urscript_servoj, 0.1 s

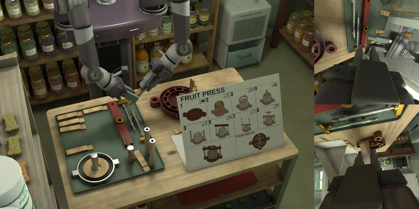R joints -2 30 50 82 78 46 21, 433 -17 1010, 4 71 -71, -100 1 -5, 23. L joints 1 34 30 99 75 47 -70, 427 36 1047, 3 -71 -71, -3 -71 71, 24. Torso joints 859. Base. Camera 1648 -334 2173, -68 23 -69, 32 95 1
servoj([-0.0390, 0.5223, 0.8643, 1.4307, 1.3536, 0.8062, 0.3747]) # right
rq_move(193) # right
servoj([0.0131, 0.5852, 0.5231, 1.7359, 1.3169, 0.8207, -1.2241]) # left
rq_move(190) # left
set_torso([0.859])
set_base([0.000, 0.000, 0.0000])

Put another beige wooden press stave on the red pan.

rq_move(255) # right
servoj([0.0124, 0.5868, 0.5222, 1.7346, 1.3160, 0.8213, -1.2213]) # left
rq_move(243) # left
set_base([0.000, 0.000, -0.0001])
